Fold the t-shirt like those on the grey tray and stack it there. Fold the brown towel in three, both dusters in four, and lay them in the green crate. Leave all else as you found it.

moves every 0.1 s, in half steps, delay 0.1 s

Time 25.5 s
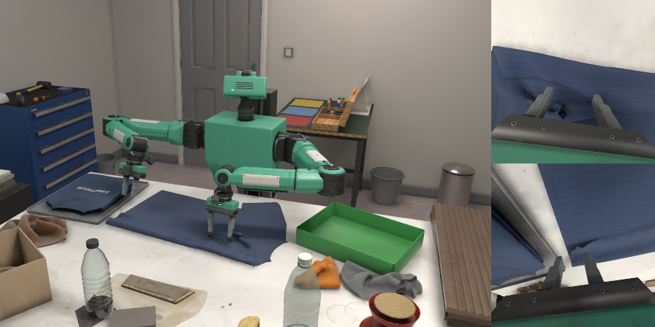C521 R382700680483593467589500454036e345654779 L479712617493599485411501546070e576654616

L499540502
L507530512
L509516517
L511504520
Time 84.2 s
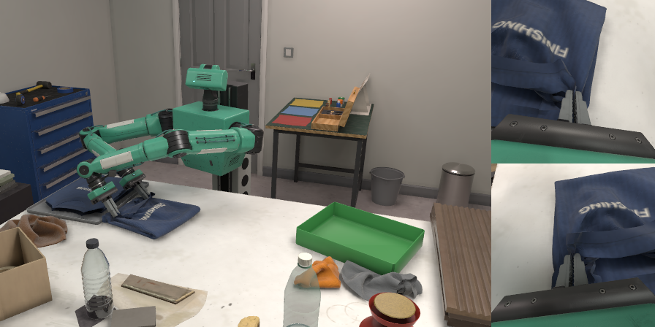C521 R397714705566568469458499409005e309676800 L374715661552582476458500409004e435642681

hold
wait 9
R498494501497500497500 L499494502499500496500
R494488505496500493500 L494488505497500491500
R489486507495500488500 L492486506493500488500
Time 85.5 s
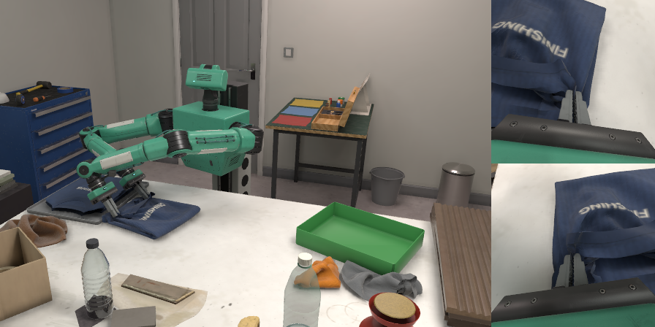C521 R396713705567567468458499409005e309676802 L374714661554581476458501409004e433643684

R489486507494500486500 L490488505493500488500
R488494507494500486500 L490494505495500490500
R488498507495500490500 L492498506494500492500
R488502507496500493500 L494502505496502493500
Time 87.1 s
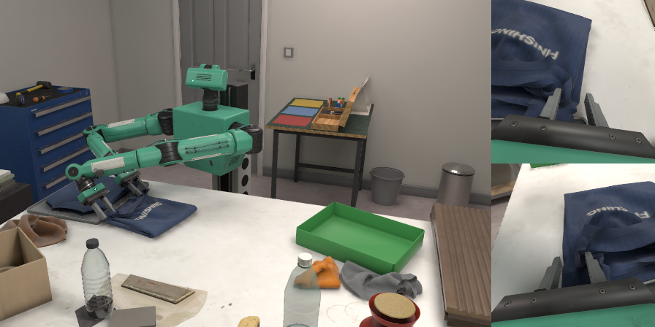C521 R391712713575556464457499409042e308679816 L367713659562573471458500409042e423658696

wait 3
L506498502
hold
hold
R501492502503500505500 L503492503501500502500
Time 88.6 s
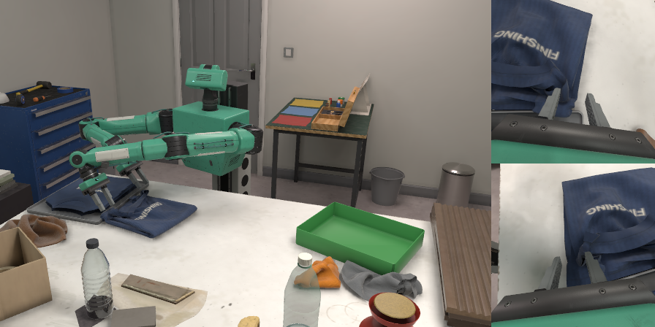C521 R392701713555580475458500409042e308662800 L367702658545587479457500410045e438643678

R546468478513500527500 L547466483511498524500
R552474474513500527500 L549472481511498524500
R554482472513500527500e542444394 L550482480510500522500
R558492474511500524500e546448401 L552490478509500517500
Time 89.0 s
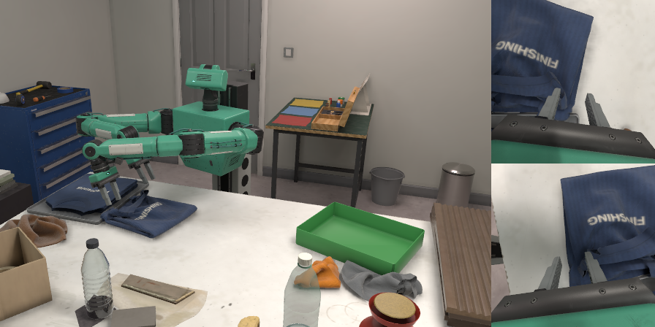C521 R402695708537591483458500409042e315650777 L377696654528595487457500409045e458637663

R558496474509500519500 L554496479508500515500
R562498473507500519500 L555500477507500512500
R568500468507500519500 L558498474507500512500
R571500467507500519500 L562500473507500512500
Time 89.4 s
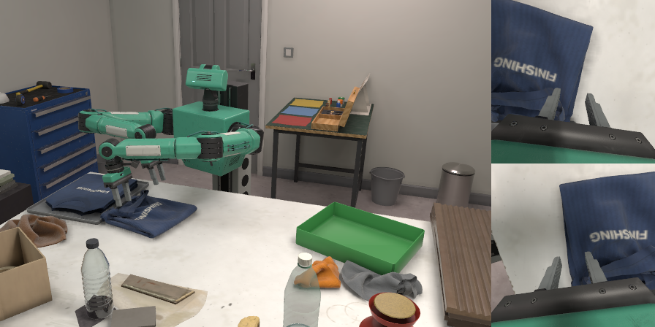C521 R415694702522597490457500410042e328641757 L389695649517598492457500410045e475638655

R573500466507500517500 L567500472507500512500
R575500466507500517500 L565500471507500512500
R575502466507500517500 L562500473505500512500
R567502470506500514500 L557502475503500509500
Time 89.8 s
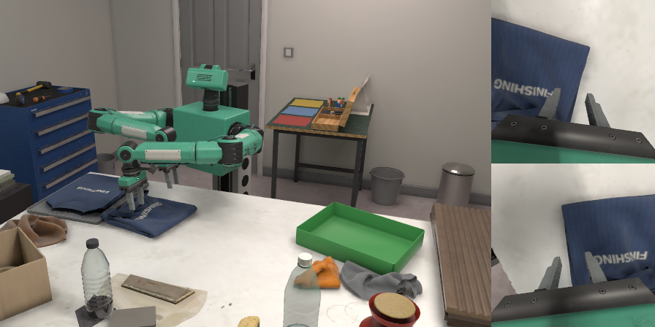C521 R432695694508600496457500410042e348636739 L403696642507600497457500410045e495640649

R557502475505498512500 L551500478503500509500
R543500482504500507500e560490468 L538500484504500507500
R531500488501500504500 L526500491
R514500496499500502500 L511500497
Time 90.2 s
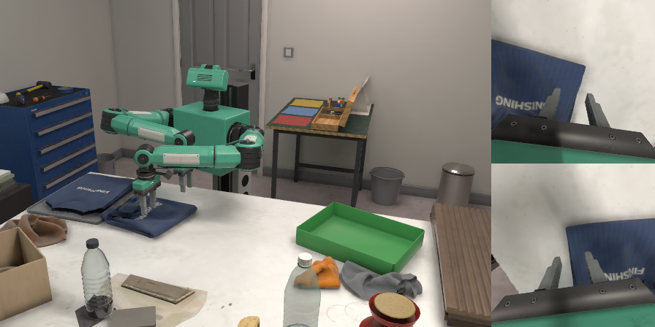C521 R444696688500600501457501410042e361633731 L413697637500600500457500410045e506642648

R504498501 L502498501500500500500
R499498502
hold
hold
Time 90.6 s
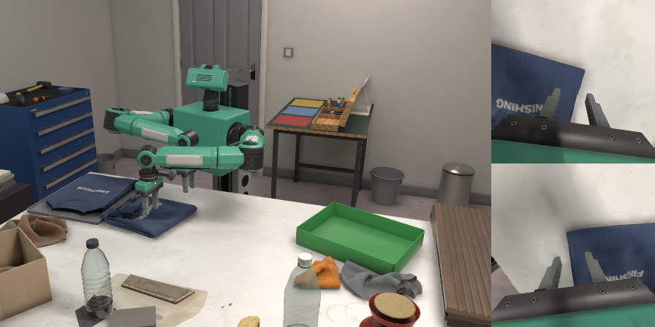C521 R445696688500600501457500410042e362633731 L414697637500600500457500410045e507643648

hold
R497498503 L497498503
R496498505 L494498505
hold
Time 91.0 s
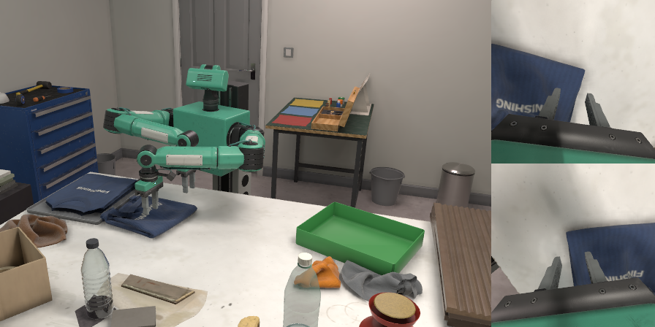C521 R444696688500600501457500410042e362633731 L414697637500600500457500410045e506643648

hold
hold
R502512501500502500500 L503510497500502500500
R504526501500504500500 L504526493500504500500
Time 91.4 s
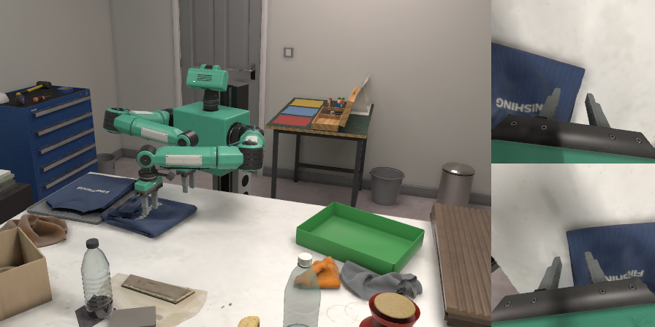C521 R445697688500600501457500410042e362634731 L414698636500600500457500410045e506643648

R504540501500506500500 L507540490500506500500
R504546501499508502500 L508546488500508500500
R504550501499508502500 L505548491500508500500
R502550501500506500500 L503548497
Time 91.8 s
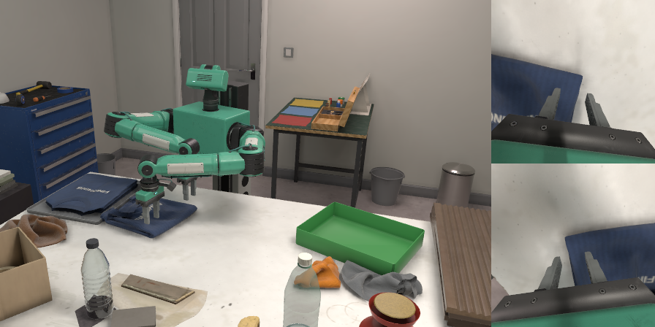C521 R446707687499600501452500412042e363639729 L415708634500600500452500412045e507648647

R499546502 L499548502498502499500
R499542504 L499542502
R499532504498500499500 L499532502e498512499
R501520502 L499520502e494506500
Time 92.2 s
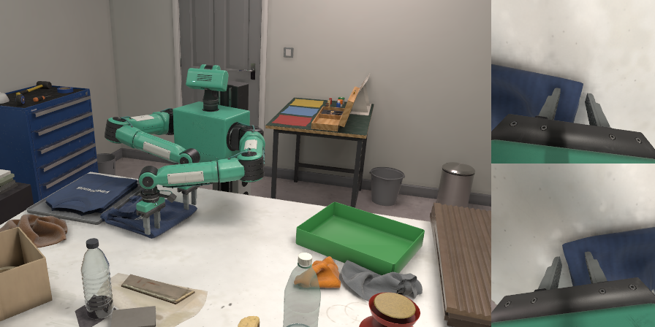C521 R446717687500600501451500413042e363644728 L415718633500600500451500413045e507652647

R499510502 L499508504
hold
hold
R501498504500500500503 L501498502
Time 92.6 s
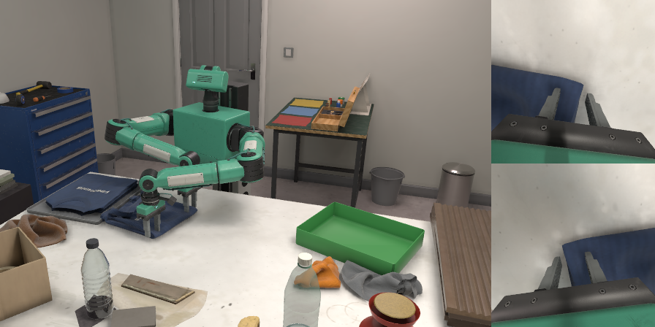C521 R446718687500600500451500413043e363645728 L415719633500600500451500413045e507652647

R499498504500500500503
hold
R499500502
R499502502 L499500502
R499504502 L499504502
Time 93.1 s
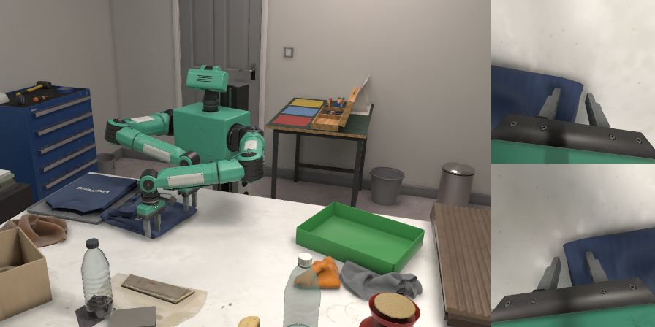C521 R446718687500600500451500413045e363645728 L415719633500600500451500413045e507653647

R499504502 L499506504
R499506502 L499506504
R499506502 L499506502
L499506502
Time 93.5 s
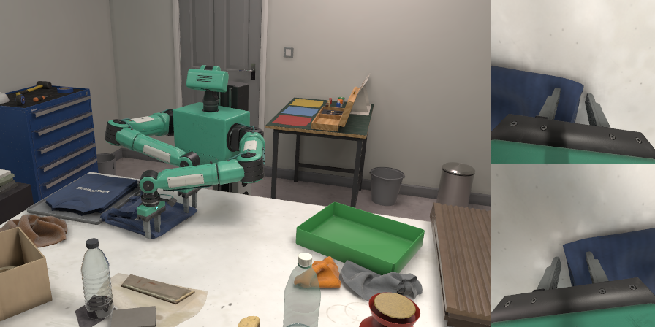C521 R446719687500600500451500413045e364646728 L415720633500600500451500413045e507653647

R499504504
hold
R499506502 L499504502
R499506502502500501493 L501506502500500500493
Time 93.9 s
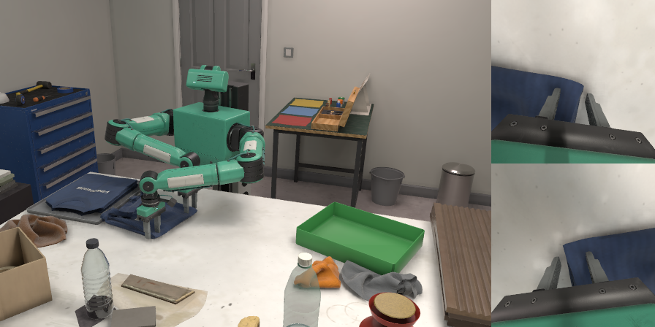C521 R446719687500600500451500413045e364646728 L415721633501600500451500413045e506653647

R498504501 L501506504
R498504499502500499495 L502504507499500502488
R496504499 L502504507
R496506499500500500494 L503506505500500500494
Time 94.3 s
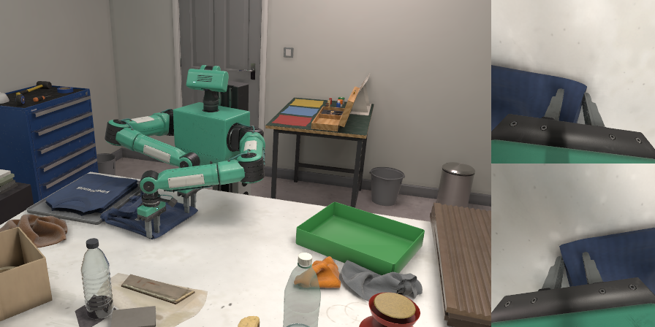C521 R445719687500600500451500413033e364646728 L416721634500600500451500413033e507654647

R496506499500500500500 L503506505
R498504499502500499494 L503504505498500499493
R497504497 L502506507
R496506499502500501493 L502506507500500500494
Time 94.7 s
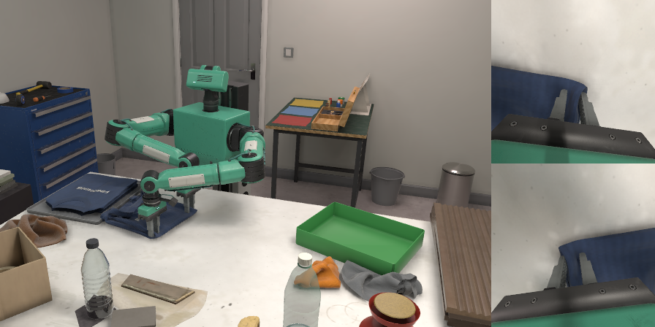C521 R445719686500600500451500413023e363646728 L416721635500600500451500413022e508653647

R496506499 L504506507
R497504497500500500493 L505506506500500500494
R497506497 L502506507
R496506499501500498496 L502506507498500499495
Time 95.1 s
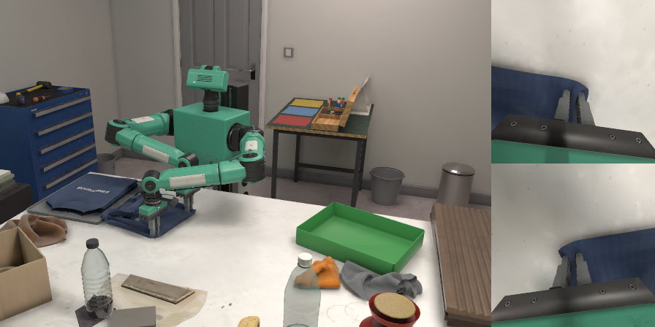C521 R444719685499600500451500413011e363646728 L417721636500600500451500413012e508654647

R496504499 L504506507
R497506497 L504506507500500500500
R497506497 L504506507
R497506497 L504506507
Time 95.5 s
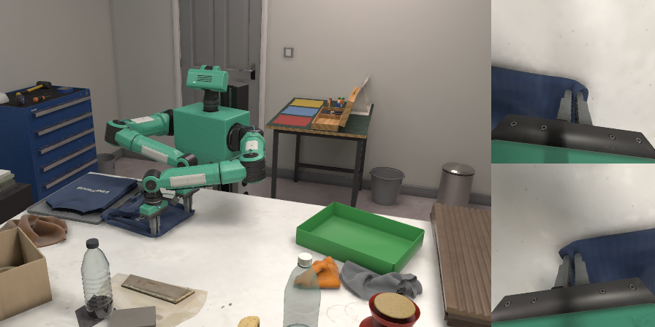C521 R444719684500600500451500413007e363647728 L417721637500600500451500413007e509653647

hold
R498504499
hold
R498506501
hold
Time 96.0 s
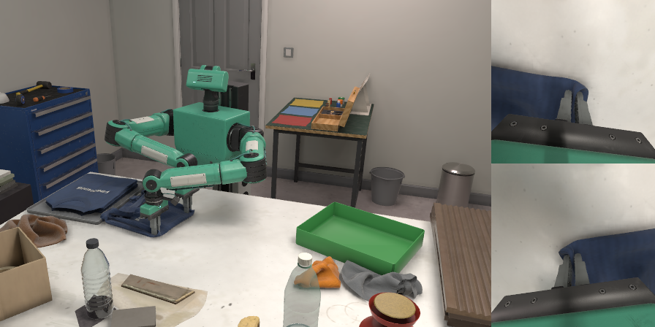C521 R443719683500600500451500413007e363647728 L417721638500600500451500413007e509653647

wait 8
R499504502 L501504502
R498496501 L501494502
R498484501499500498500 L501482502499500498500
R497468503497500495500 L499466504495500494500
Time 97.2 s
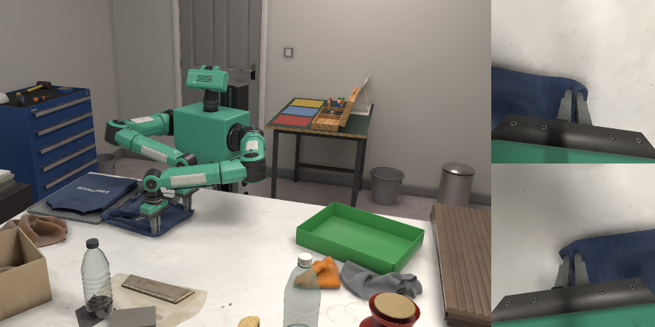C521 R443718683501600500451501413007e362646728 L418719637501600500451500413007e509653647

R494454507496500493500 L493450508494500492500
R488446511494500492500 L488442513495500490500
R481442513493500489500 L481440513495500488500
R475440515493500488500 L475442515493500488500
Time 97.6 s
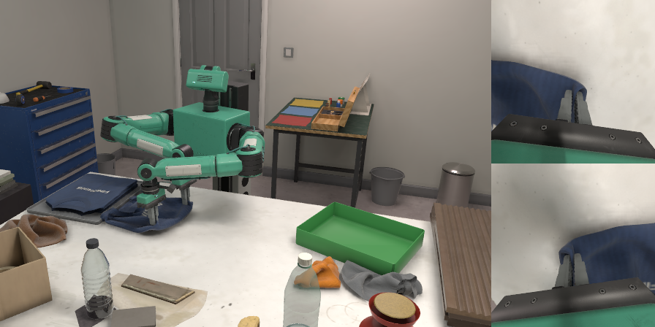C521 R441707685507600496451500413006e355642733 L415708639508600496451500413007e503646647

R469442520493500488500 L466442521493500488500
R464444523493500489500 L464442523493500488500
R464444523495500490500 L463444525493500489500
R464444523495500488500 L463444525493500489500
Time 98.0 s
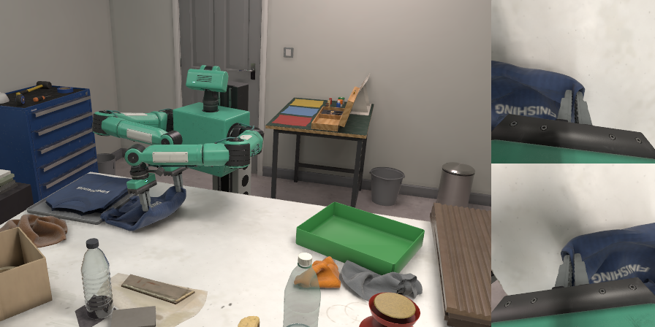C521 R433694689516598491451500413006e344638742 L407695643517598490451500413007e491638650

R466442521495500488500 L464444523495500490500
R466442521495500490500 L464442523495500490500e442458526
R466444521494500492500 L468444522495500490500e445438536
R466444521495500490500 L468442522495500490500e445428544
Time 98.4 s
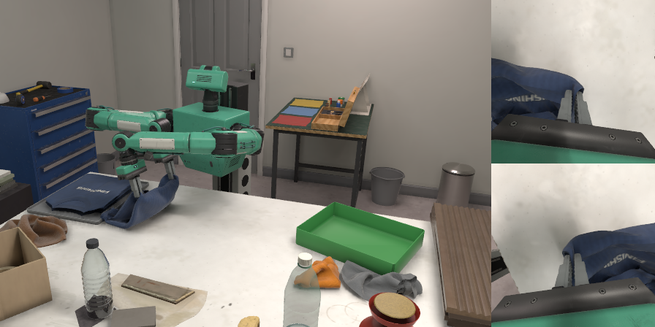C521 R425682693524596487451500413006e334636751 L400683648525596487451501413007e479628656

R466442521495500490500 L466442523494500492500e443438545
R466442521496500493500 L464442523494500492500e444446548
R466444521496500493500 L466444521494500492500e442446556
R466446521497500491500 L466446521494500492500e445454557
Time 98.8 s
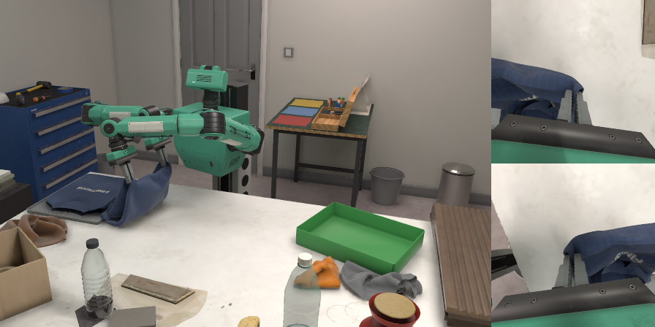C521 R417668698531593483451500413006e327634761 L391669653532593482451500413007e468614667

R469450520496500493500 L469450520496500493500e448472547
R477462514497500495500 L476462516497500495500e459480538
R487474509497500495500 L486474511497500497500e469482533
R496486505 L494486505e481490521
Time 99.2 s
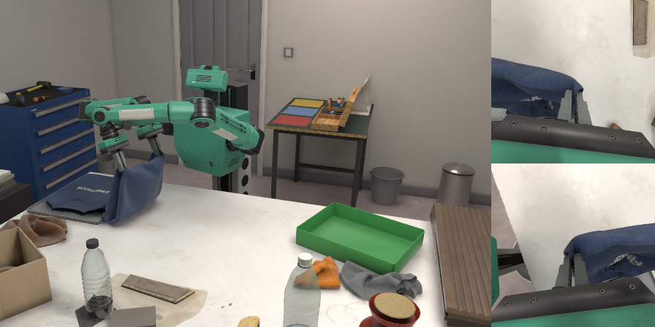C521 R412661701535592480451500413006e323633768 L386662656535591480451500413007e460607677

hold
R502498501
hold
hold
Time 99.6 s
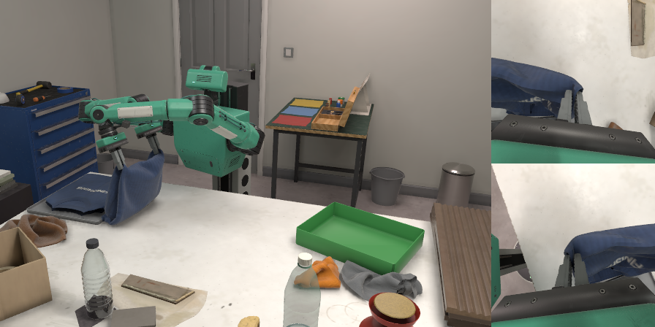C521 R411660701535591480451500413006e322633769 L385662656535591480451500413007e459607678

hold
R504500501 L504498501
hold
hold
R504498501 L504498501
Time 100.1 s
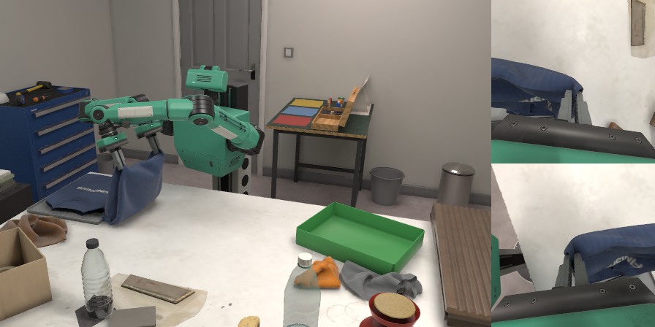C521 R412660701535591480451500413006e322633769 L386662656535591480451500413007e459607678

hold
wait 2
R502494501 L502492501
R502484501e501484498 L502484501e494492500
R504472501e500472500 L503472503e494478498
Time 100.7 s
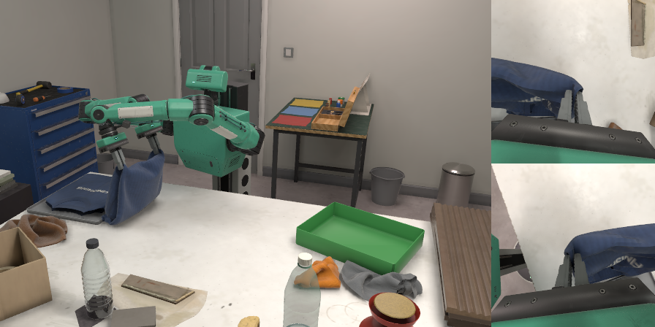C521 R412660701535591480451500413006e323632769 L386661655535591480451500413007e459605678

R503462503e501464498 L503462503e494468498
R501456502e501462498 L504454501e494464500
R502448501e502458499 L502446501e493462502
R502452501e501460496 L502452501e493464502
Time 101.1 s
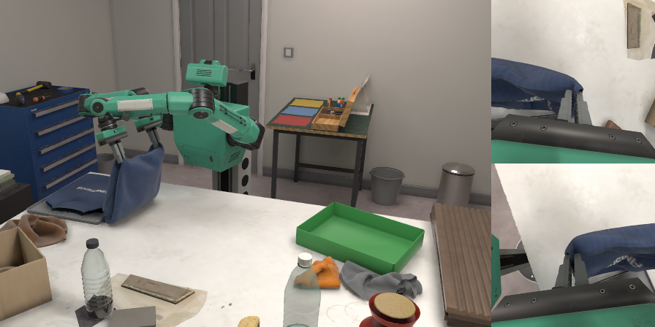C521 R412651701535591480451500413006e323622769 L386652656535591480451500413007e459596678

R502456501e501462498 L504456501e494464500
R502460501e501464498 L504460501e494466500
R503462503e501466498 L503462503e494468500
R503464503e501468498 L503464503e494470500
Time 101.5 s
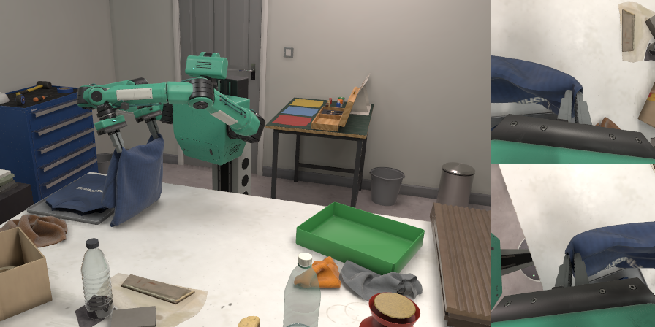C521 R412641701535591480451500413006e323614769 L386642655535591480451500413006e459588678

R502464501e501468498 L502462501e494470500
R502464501e501468498 L502462501e492470498
R502460501e501466498 L504460501e494468498
R503460503e501464498 L504460501e494468500
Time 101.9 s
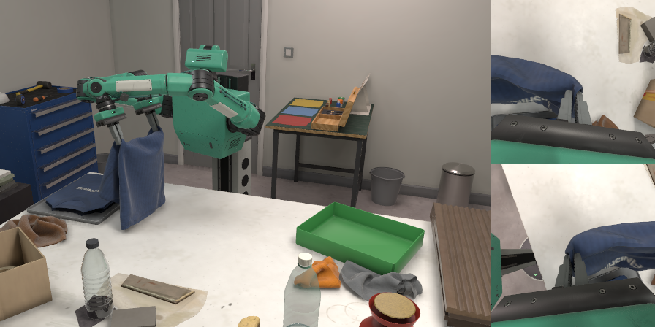C521 R412633701535591480451500413006e323606769 L386634656535591480451500413006e459580678

R503462503e501466498 L504462501e494470500
R502464501e499468498 L501464502e492470500
R502460501e501466496 L501460502e492468500
R502460501e501464498 L504460501e494466500
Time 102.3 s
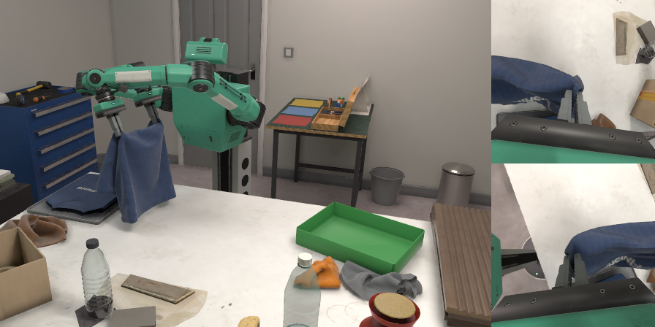C521 R412625701535591480451500413006e323597769 L386626656535591480451500413006e459571678

R503462503e501466498 L504462501e494468500
R503462503e501468498 L504462501e494470500
R502464501e501468498 L503464503e492472500
R502464501e501468498 L501464502e492472500
